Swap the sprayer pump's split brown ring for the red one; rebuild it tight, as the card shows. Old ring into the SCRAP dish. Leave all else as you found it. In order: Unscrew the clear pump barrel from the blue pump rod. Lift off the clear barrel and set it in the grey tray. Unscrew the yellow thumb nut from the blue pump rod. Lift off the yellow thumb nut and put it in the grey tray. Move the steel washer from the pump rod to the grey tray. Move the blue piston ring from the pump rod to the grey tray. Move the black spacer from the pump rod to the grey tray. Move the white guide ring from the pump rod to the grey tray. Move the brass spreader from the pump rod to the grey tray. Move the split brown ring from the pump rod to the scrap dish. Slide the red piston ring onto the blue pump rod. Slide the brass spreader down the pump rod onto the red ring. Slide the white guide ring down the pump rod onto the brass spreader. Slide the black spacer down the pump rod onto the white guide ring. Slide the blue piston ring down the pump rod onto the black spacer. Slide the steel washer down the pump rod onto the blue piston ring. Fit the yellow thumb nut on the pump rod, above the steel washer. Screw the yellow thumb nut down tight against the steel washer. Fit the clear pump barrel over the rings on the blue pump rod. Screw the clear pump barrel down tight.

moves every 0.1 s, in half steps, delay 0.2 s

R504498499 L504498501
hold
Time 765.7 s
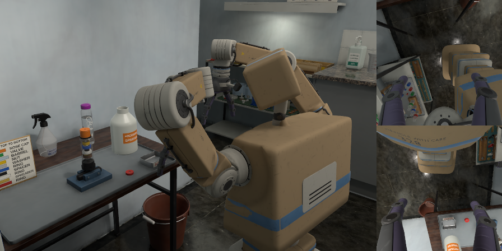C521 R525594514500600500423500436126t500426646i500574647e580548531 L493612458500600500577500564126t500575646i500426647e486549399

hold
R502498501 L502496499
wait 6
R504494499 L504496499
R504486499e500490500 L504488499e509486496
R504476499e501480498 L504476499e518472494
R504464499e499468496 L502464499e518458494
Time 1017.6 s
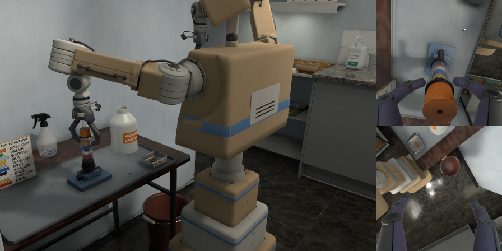C521 R510565612500600500479500598126t500426646i500574647e568489601 L404624517500600500590500456050t500534631i500467632e415537468

hold
hold
Lt500495500i500505500
L502496499500502500500t500498500i500505500
L502498499500510500500t500497499i500503499e501492502
L502498499500550500500t500494497i500508496e503488505
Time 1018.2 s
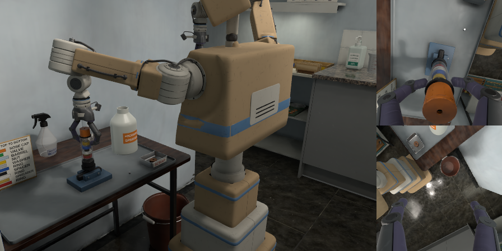C521 R510565612500600500479500598126t500426646i500574647e568489601 L404624517500600500590500456040t500528631i500472631e415537468

L502498499500592500500t500490496i500512494
L502498499500616500500t500490496i500514494
L502496499502622501500e506480508
L502496501502624501500
L502496501500622500500
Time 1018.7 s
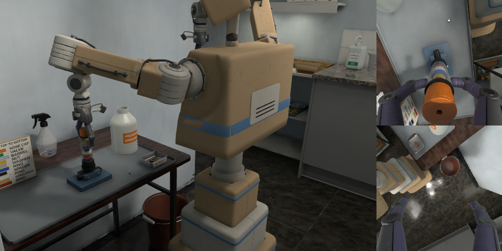C521 R510565612500600500479500598126t500426646i500574647e568489602 L404624517500600500545500411037t500527630i500473630e416533469

L502496501500622500500
L502496501500624500500e502496507
L502496501502624501500
L502496501500624500500e499506504
L502496501500624500500
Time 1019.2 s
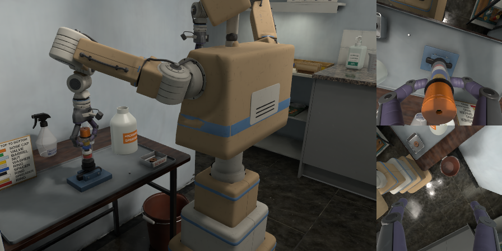C521 R510565612500600500479500598126t500426646i500574647e567489602 L404624517500600500443500418037t500527630i500473630e417531470

L502496499500624500500e499506504
L504496499500624500500
L502498499500622500500e501500504
L502496501500622500500e500502506
L502496499500624500500
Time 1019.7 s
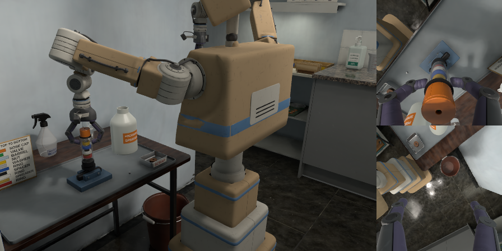C521 R510565612500600500479500598126t500426646i500574647e568489602 L403625517500600500401500511037t500527630i500473630e417531470

L502496499500624500500e500502506
L504496499500622500500
L502496499500622500500e499506504
L502496499500624500500
L502496499500624500500e501500504
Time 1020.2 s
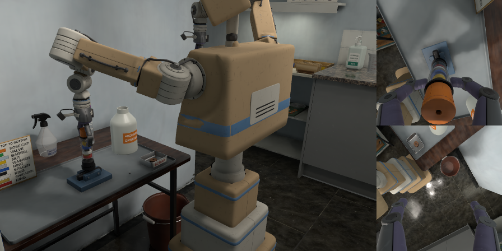C521 R510565612500600500479500598126t500426646i500574647e568489602 L404625517500600500463500593037t500527630i500473630e417531470

L502496499500622500500e499506504
L502496499500622500500
L502498499500622500500e499502502
L502496499500622500500
L502496499500614500500
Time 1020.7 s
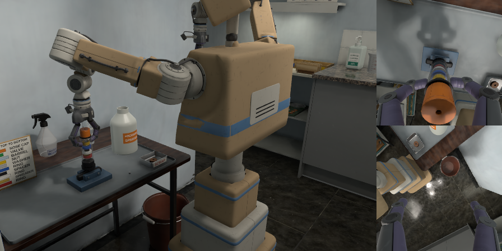C521 R510564612500600500479500598126t500426646i500574647e568489602 L404625517500600500565500576037t500527630i500473630e417531470

L502496499500574500500
hold
hold
hold
Lt500495499i500507498
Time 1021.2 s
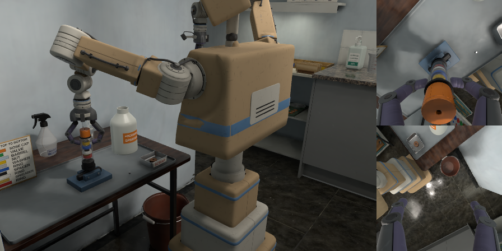C521 R510565612500600500479500598126t500426646i500574647e568489602 L404625517500600500598500521037t500527630i500473630e418530471

Lt500499500i500501500
Lt500502500i500498500
L502498499502492501500t500504500i500496500
L501498498502454501500t500506500i500495500
L502498499500412500500i500496501
L502496499500388500500
L502498501500388500500i500499500
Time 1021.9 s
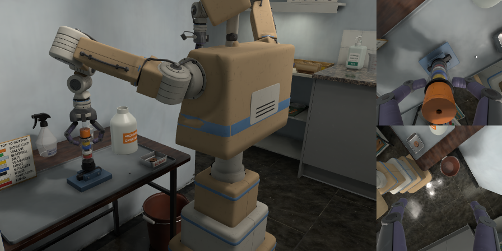C521 R510565612500600500479500598126t500426646i500574647e568489602 L404625517500600500587500550048t500533631i500468631e417531469

L502498499500388500500t500499500
L502498499500386500500t500499500
L502496499500384500500
L502498499498386499500i500501500e502498509
L502498499498384499500
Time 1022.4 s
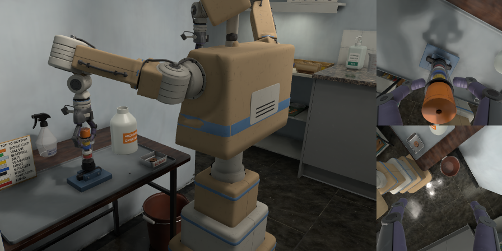C521 R510565612500600500479500598126t500426646i500574647e568489602 L404625517500600500505500600049t500533631i500467631e415536468

L502496501499384502500e502498509
L502496499500384500500e500504506
L502496499500386500500e501500504
L502498499500384500500e501498504
L502498499500386500500
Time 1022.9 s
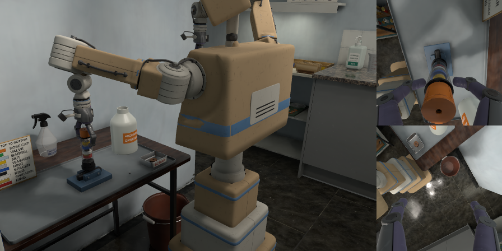C521 R510565612500600500479500598126t500426646i500574647e568489602 L404625517500600500418500557048t500533631i500468631e416535469

L502496501500384500500e500502506
L502498499500386500500
L502496499500384500500e501500504
L502498499500392500500e502496507
L502496499500430500500
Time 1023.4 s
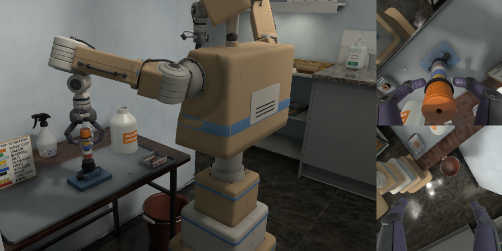C521 R510565612500600500479500598126t500426646i500574647e567489602 L404625517500600500408500461048t500533631i500468631e415536468

L502496499500472500500
hold
hold
L504498501t500496499i500505499
hold
hold
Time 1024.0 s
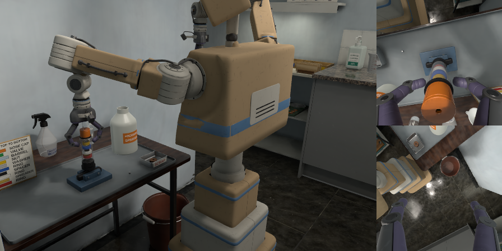C521 R510565612500600500479500598126t500426646i500574647e568489602 L403625517500600500424500434048t500533631i500468631e416535469

L502498499500502500500t500495500i500505500
Lt500498500i500505500
L502496499500508500500t500496499i500505499
L502496499500544500500t500491496i500513494
L502498499500582500500t500485494i500521490
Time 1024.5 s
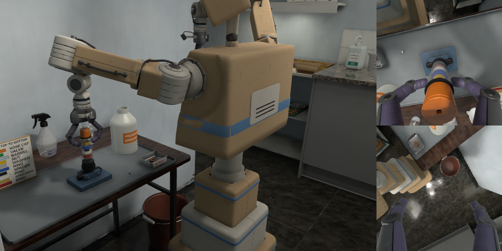C521 R510565612500600500479500598126t500426646i500574647e567489602 L404625517500600500424500435039t500529630i500473631e416535469

L502498499500604500500t500485493i500522488
L502496499500608500500t500485494i500522489e507480512
L502496499502610501500
L502496501502608501500e503492505
L502496499500608500500
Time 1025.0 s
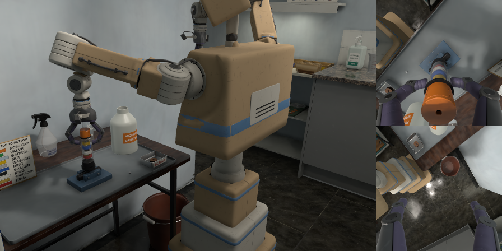C521 R510564612500600500479500598126t500426646i500574647e568489602 L404625517501600500400501506037t500527630i500474630e417531470

L502496499500606500500e500502506
L502496499500582500500
L502496499500556500500e499508504
L502496499500542500500
L502496499500536500500
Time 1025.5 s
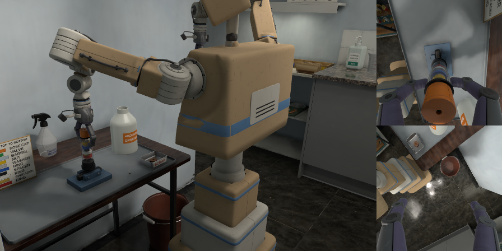C521 R510565612500600500479500598126t500426646i500574647e568489602 L404625517500600500438500578037t500527630i500474630e417531470

L502496499500536500500
L502496499500536500500
L502496499500536500500e498508506
L502496499500538500500
L502496499500538500500
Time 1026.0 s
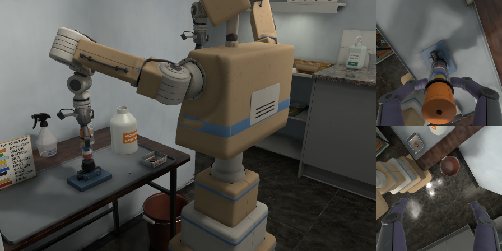C521 R510565612500600500479500598126t500426646i500574647e568489601 L404625517500600500466500594036t500527630i500474630e417531470

L502496499500538500500
L502496499500538500500
L502496499500536500500
L502496499498528499500
L502496499498520499500
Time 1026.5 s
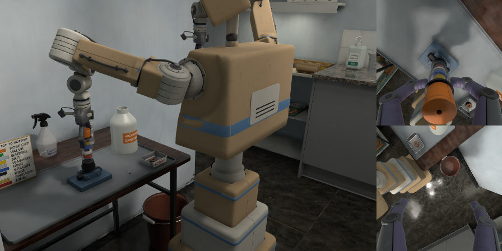C521 R510565612500600500479500598126t500426646i500574647e568489602 L404625517500600501498499600036t500527630i500474630e417531469

L504496499500516500500e499506504
L504496499500516500500
L502496499500498500500
hold
hold
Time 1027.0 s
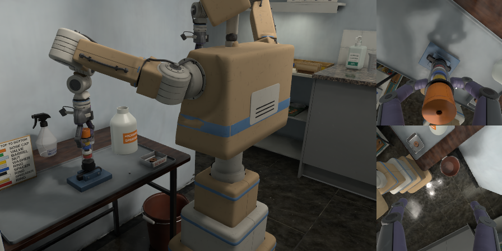C521 R510564612500600500479500598126t500426646i500574647e568489602 L403625517500600500512500599036t500527630i500474630e417531470

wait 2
Lt500488495i500517493
Lt500496498i500506498
L502496499499500502500t500501500i500499500
Lt500503500i500497500
L502498499500500500500t500505501i500496500
L502496499t500509506i500490508
